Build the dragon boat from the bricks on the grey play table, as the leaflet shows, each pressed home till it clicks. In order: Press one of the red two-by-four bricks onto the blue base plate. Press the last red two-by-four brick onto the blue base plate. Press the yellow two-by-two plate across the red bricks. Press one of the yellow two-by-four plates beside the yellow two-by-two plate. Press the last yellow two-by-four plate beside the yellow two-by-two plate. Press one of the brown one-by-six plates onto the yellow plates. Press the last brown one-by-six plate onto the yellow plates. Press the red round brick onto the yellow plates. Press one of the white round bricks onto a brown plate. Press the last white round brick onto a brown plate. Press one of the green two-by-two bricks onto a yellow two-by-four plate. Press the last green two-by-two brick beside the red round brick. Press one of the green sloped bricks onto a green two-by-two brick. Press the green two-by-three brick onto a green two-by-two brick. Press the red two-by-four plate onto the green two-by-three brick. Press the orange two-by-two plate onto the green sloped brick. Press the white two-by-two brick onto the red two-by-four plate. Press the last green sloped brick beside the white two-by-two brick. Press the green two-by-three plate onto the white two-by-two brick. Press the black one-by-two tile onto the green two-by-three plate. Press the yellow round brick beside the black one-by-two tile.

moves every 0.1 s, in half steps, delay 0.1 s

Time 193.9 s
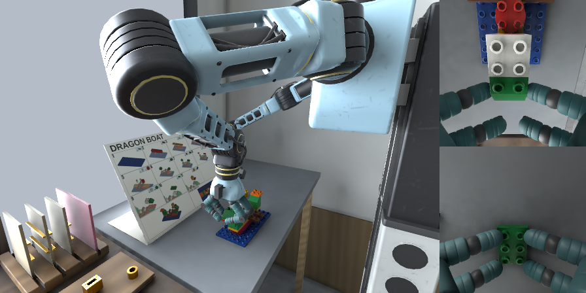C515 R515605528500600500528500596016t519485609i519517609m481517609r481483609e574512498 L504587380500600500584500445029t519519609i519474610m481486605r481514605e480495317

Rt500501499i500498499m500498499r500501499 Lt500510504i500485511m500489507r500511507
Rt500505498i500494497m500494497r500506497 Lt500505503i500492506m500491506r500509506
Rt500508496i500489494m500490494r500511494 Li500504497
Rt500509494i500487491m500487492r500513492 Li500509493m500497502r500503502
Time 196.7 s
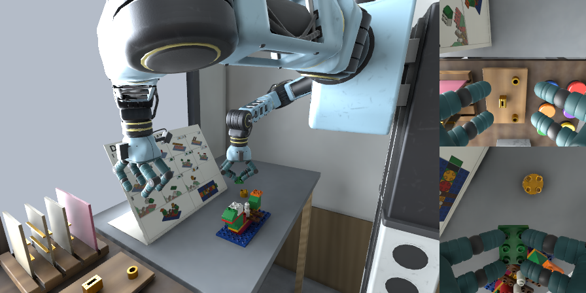C515 R516582436500600501600500506014t519486609i519516609m481516609r481485609e563511490 L457558364500600500584500445041t519528613i519472613m481472613r481528613e491484298

R480470342498562501500
R481470346498562501500
R482474355498558501500
R486484382498546501500 L504498502
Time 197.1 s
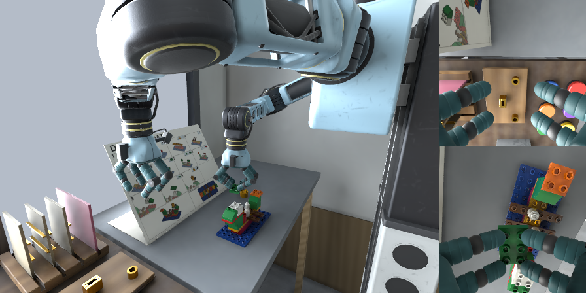C515 R511577406501600501594500466014t519486609i519516609m481516609r481485609e551515471 L457558364500600500584500445041t519528613i519472613m481472613r481528613e491484298

R491496415498532501500
R497502455500518503500
R500504483
hold
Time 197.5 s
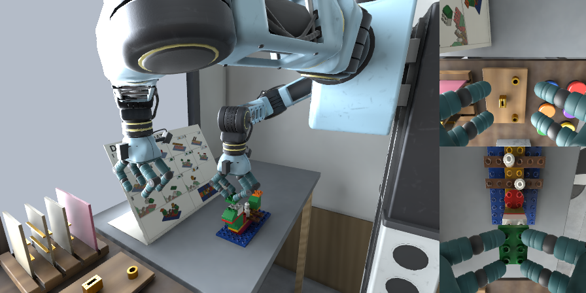C515 R509575389501600501584500446014t519486609i519516609m481516609r481485609e546516456 L457558364500600500584500445041t519528613i519472613m481472613r481528613e491484298

R503500500498500501500
hold
hold
hold
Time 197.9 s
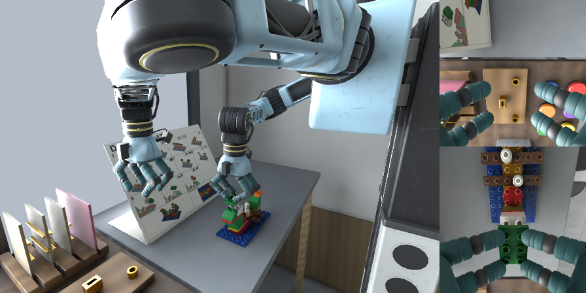C515 R509576389500600500583500445014t519486609i519516609m481516609r481485609e546516455 L457558365500600500584500445041t519528613i519472613m481472613r481528613e491484298

hold
R502500503
hold
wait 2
R504506502
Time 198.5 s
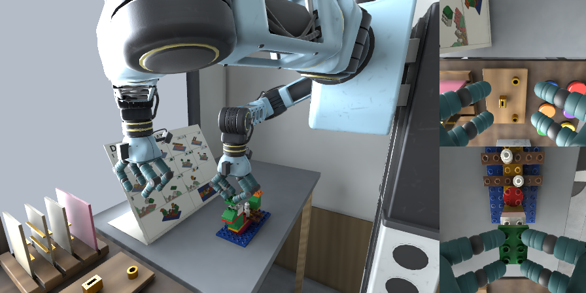C515 R509576389500600500584500445014t519486609i519516609m481516609r481485609e546516456 L457558365500600500584500445041t519528613i519472613m481472613r481528613e491484298

R505514504502498499500
R505518504
R504518502
R503516500
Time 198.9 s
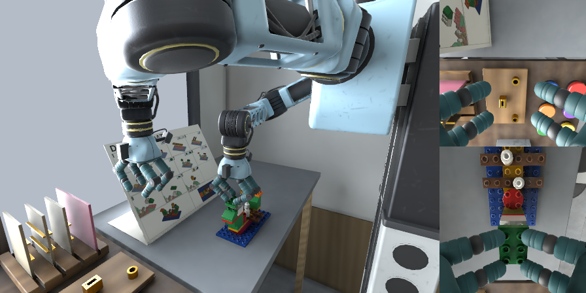C515 R509578389501600501584500446014t519486609i519516609m481516609r481485609e547517455 L457558365500600500584500445041t519528613i519472613m481472613r481528613e491484298

R503512500
R503508500
hold
R503502500
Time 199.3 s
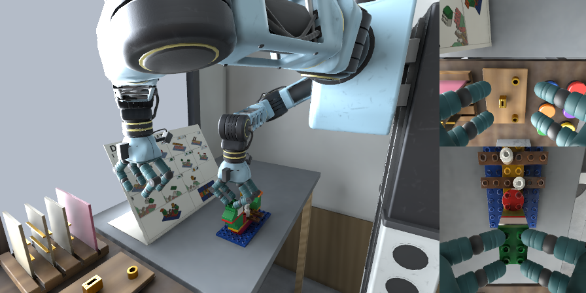C515 R509580389501600501584500446014t519486609i519516609m481516609r481485609e547518455 L457558364500600500584500445041t519528613i519472613m481472613r481528613e491484298

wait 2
R504508502
R504512502
R502516503
R502518503
R502516503 L503498500
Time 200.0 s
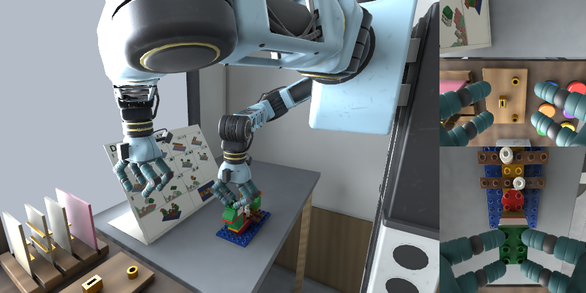C515 R509581389501600501584500446014t519486609i519516609m481516609r481485609e547518455 L457558364500600500584500445041t519528613i519472613m481472613r481528613e491484298

hold
R502506503
R501500502
R501498502
hold
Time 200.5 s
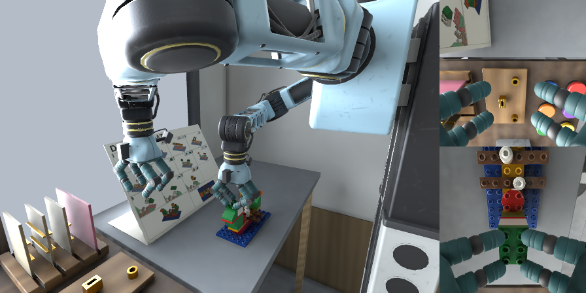C515 R509581389501600501584500446014t519485609i519516609m481515609r481485609e547518455 L457558364500600500584500445041t519528613i519472613m481472613r481528613e491484298

R503498500
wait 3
Rt500507496i500490494m500490494r500509494
Rt500502499i500496498m500497498r500503498
Rt500499500i500501500m500501500r500499500
Rt500496500i500504500m500504500r500496500
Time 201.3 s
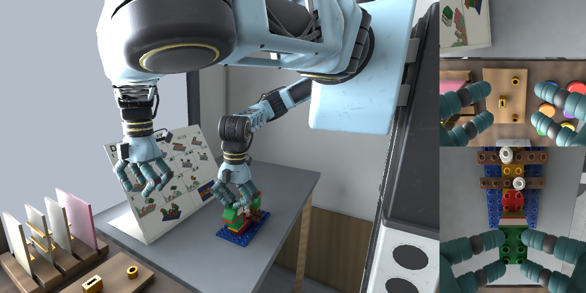C515 R509581389501600501584500446014t519485609i519516609m481516609r481485609e547518455 L457558364500600500584500445041t519528613i519472613m481472613r481528613e491484298

Rt500494500i500506500m500506500r500494500
Rt500488503i500511503m500511503r500488503
hold
hold
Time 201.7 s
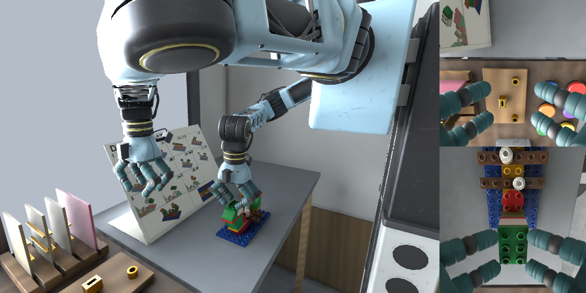C515 R509581389501600501584500446030t519477611i519523611m481523610r481478610e547518455 L457558364500600500584500445041t519528613i519472613m481472613r481528613e491484298

hold
Ri500501500
hold
R503496500
R503492500
R503484500
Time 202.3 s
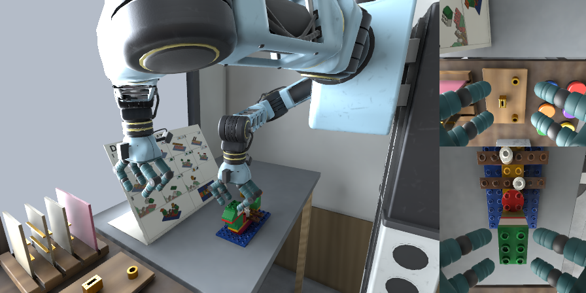C515 R509581389501600501584500446038t519473612i519527612m481527612r481473612e547518455 L457558364500600500584500445041t519528613i519472613m481472613r481528613e491484298

R502478503
R504472516498506501500
R507472534500514500500
R511484573500528500500
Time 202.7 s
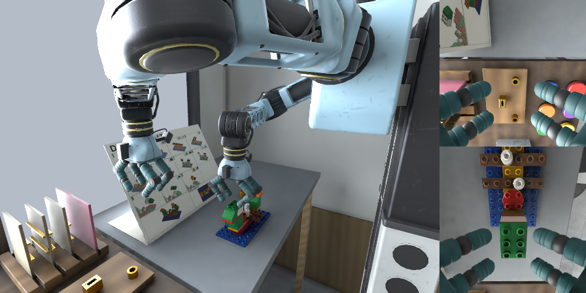C515 R509578390500600501584500445038t519473612i519527612m481527612r481473612e547517456 L457558364500600500584500445041t519528613i519472613m481472613r481528613e491484298

R515500610500542500500
R519514639500552500500
R524518653500558500500
R524520657502560499500
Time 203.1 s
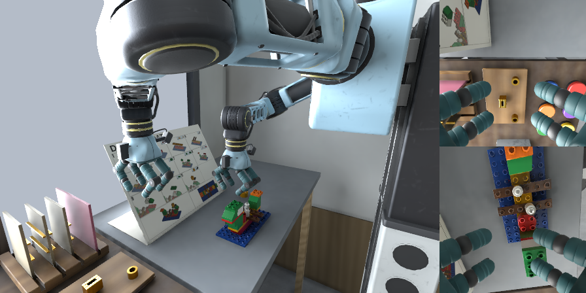C515 R510576402500600500573500432038t519473612i519527612m481527612r481473612e552518470 L457558364500600500584500445041t519528613i519472613m481472613r481528613e491484298

R523520658502562499500
R521520660502562499500
R523520658502562499500
R524518660500562500500
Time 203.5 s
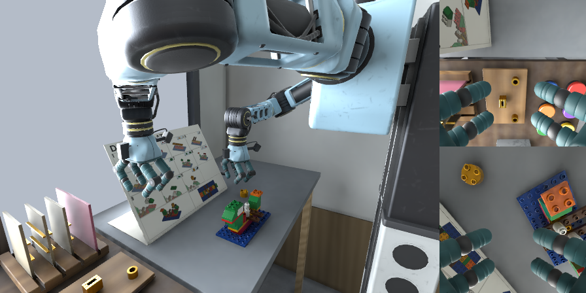C515 R514580432500600500541500409038t519473612i519527612m481527612r481473612e566518488 L457558364500600500584500445041t519528613i519472613m481472613r481528613e491484298

R523518658500562500500
R514518660502562499500
R506520659502562499500
R490520657503562500500
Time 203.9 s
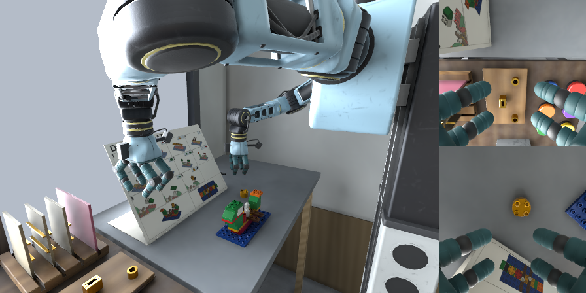C515 R517583459500600499506499400038t519473612i519527612m481527612r481473612e581516499 L457558365500600500584500445041t519528613i519472613m481472613r481528613e491484298

R476520655503562500500
R459518652501562502500e490488503
R447518646501562502500
R440524639501560502500
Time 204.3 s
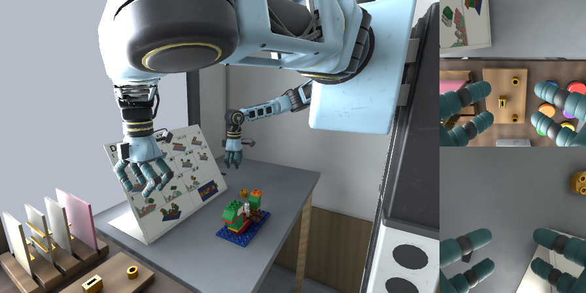C515 R515586482501600500474500403038t519473612i519527612m481527612r481473612e586514502 L457558365500600500584500445041t519528613i519472613m481472613r481528613e491484298

R442530625501554502500
R458542589504538502500
R477548551504522502500
R492536520
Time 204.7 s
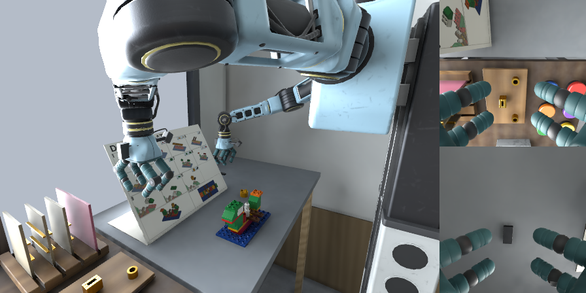C515 R505591505501600498443499417038t519473612i519527612m481527612r481473612e577514498 L457558365500600500584500445041t519528613i519472613m481472613r481528613e491484298

R498520504
R499506498 L503498500
hold
hold
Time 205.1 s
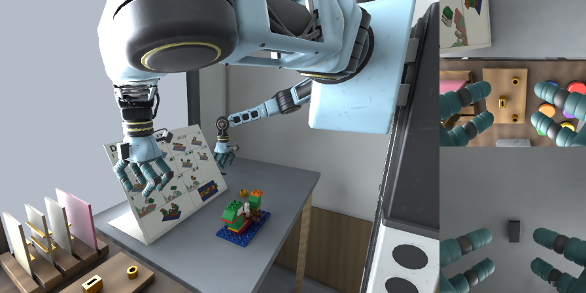C515 R503597509500600500438500421038t519473612i519527612m481527612r481473612e574516495 L457558365500600500584500445041t519528613i519472613m481472613r481528613e491484298

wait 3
R502498499
hold
hold
R502512499t500502498i500498498m500498498r500503498
R503526498500502500500
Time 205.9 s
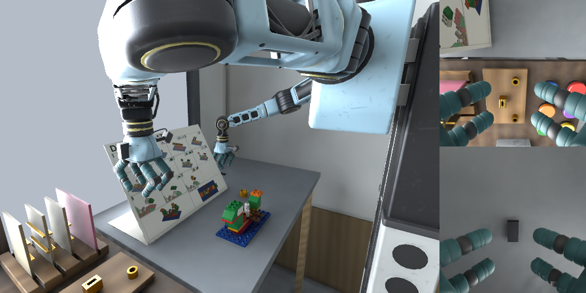C515 R502597509500600500438500421038t519473612i519527612m481527612r481473612e574516495 L457558365500600500584500445041t519528613i519472613m481472613r481528613e491484298

R503538498t500503498i500498498m500498498r500503498
R503542498t500503498i500497498m500497498r500503498
R503538498t500504499i500497499m500497499r500503499
R503530498i500497499m500497499r500503499
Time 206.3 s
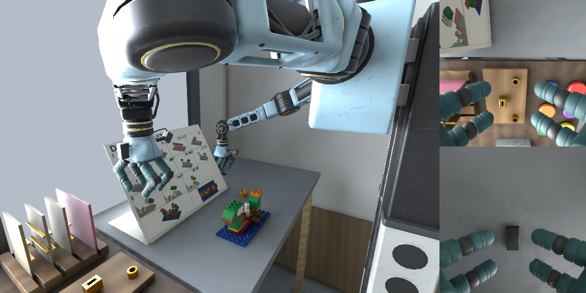C515 R502602509500600500438500422033t519476610i519525610m481525610r481476610e571518492 L457558365500600500584500445041t519528613i519472613m481472613r481528613e491484298

Rt500502499i500498499m500498499r500503499
Rt500504498i500494497m500494497r500506497
R503502500t500501499i500498499m500498499r500502499
Rt500503499i500496498m500496498r500504498
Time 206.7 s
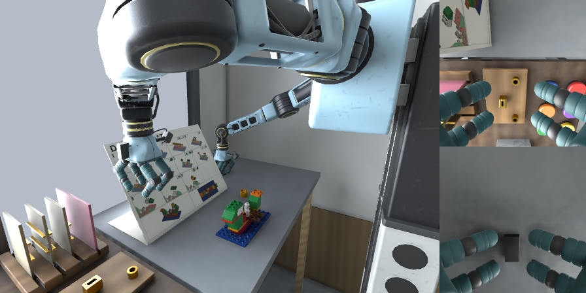C515 R502606509500600500438500422026t518479608i519522608m481521608r481479608e570519490 L457558365500600500584500445041t519528613i519472613m481472613r481528613e491484298

Rt500499502i500501502m500501502r500498502
hold
Rt500504501i500497502m500497502r500503502
Ri500495501m500496501
Rt500505500i500495500m500495500r500505500
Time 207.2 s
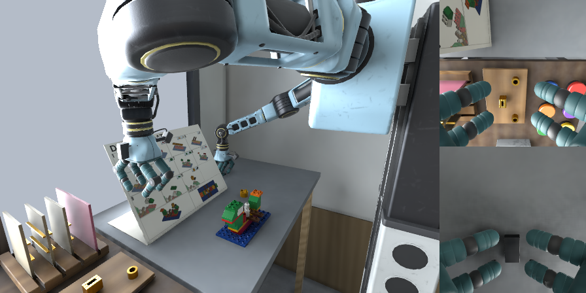C515 R502606509500600500438500422023t518480609i519520609m481520609r481480609e570520490 L457558365500600500584500445041t519528613i519472613m481472613r481528613e491484298

Rt500505500i500495500m500495500r500505500
Rt500505500i500495500m500495500r500505500
Rt500505500i500495500m500495500r500505500
Rt500505500i500495500m500495500r500505500
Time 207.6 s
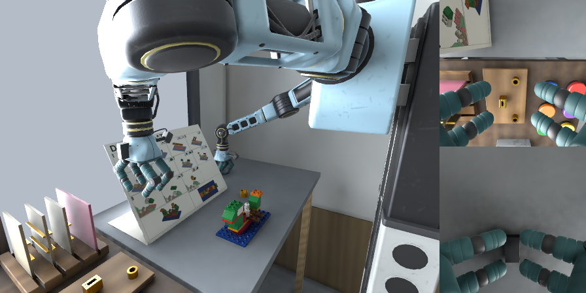C515 R502606509500600500438500422012t518486609i519514609m481515609r481486609e570520490 L457558365500600500584500445041t519528613i519472613m481472613r481528613e491484298

Rt500501500i500497500m500495500r500503500
Rt500501499i500497498m500498498r500502499
Rt500503497i500495496m500496496r500504496
R503498500m500496496r500505496
R503494500t500505497i500493495m500494496r500507496
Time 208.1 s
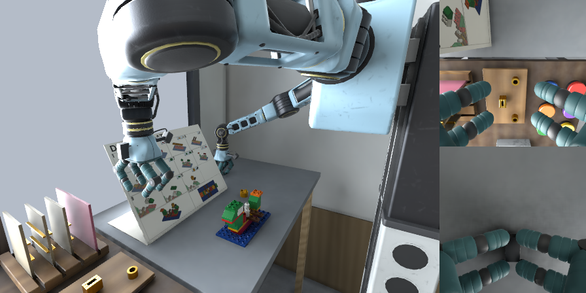C515 R502606509500600500438500422005t519489609i519511610m481511609r481489609e570519490 L457558365500600500584500445041t519528613i519472613m481472613r481528613e491484298

R503482498r500506496
R505464496500498500500
R510444480498484501500
R523430454498462501500r500507496
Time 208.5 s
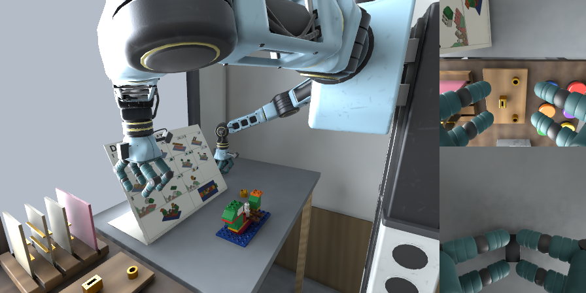C515 R502604509500600500438500422005t519490609i519511610m481511609r481489609e571519492 L457558365500600500584500445041t519528613i519472613m481472613r481528613e491484298

R538432419500434500500t500505496i500492494m500493496r500507495
R554446390500412500500t500506496i500491494m500492495r500508494
R560462371499398498500
R559470359498390497500
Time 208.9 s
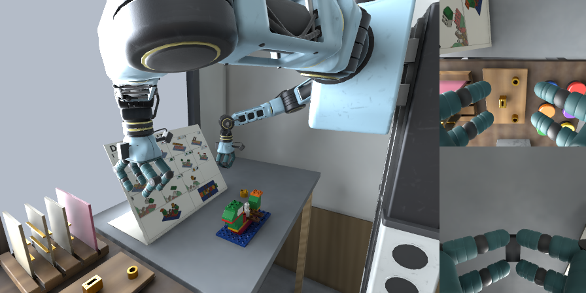C515 R507593498499600501465501406005t519490609i519511610m481511609r481489609e581515500 L457558365500600500584500445041t519528613i519472613m481472613r481528613e491484298

R549472356498388497500
R537474353498386497500i500491493
R522474349499384498500
R506474348499384498500
